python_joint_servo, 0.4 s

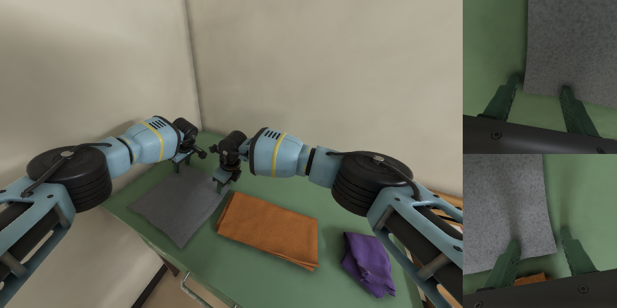R joints 111 5 -95 64 -92 73 1, 593 28 856, 8 16 -98, 85 -53 -2, 51. L joints 114 11 -104 40 -99 79 -89, 705 220 857, 15 27 -95, -85 53 1, 53. Torso joints 404. Base. Head 0 38. Camera 200 0 1322, 79 0 -62, 0 -100 0
right.servo_j([1.940, 0.091, -1.653, 1.121, -1.606, 1.266, 0.021])
right.gripper.move(0.051)
left.servo_j([1.990, 0.185, -1.821, 0.702, -1.724, 1.375, -1.559])
left.gripper.move(0.053)
torso.move(0.404)
base.move(0.000, 0.000, 0.000)
head.move(0.002, 0.665)

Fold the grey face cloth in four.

right.servo_j([1.936, 0.091, -1.657, 1.142, -1.614, 1.259, 0.044])
right.gripper.move(0.031)
left.servo_j([1.992, 0.228, -1.824, 0.780, -1.730, 1.366, -1.527])
left.gripper.move(0.031)
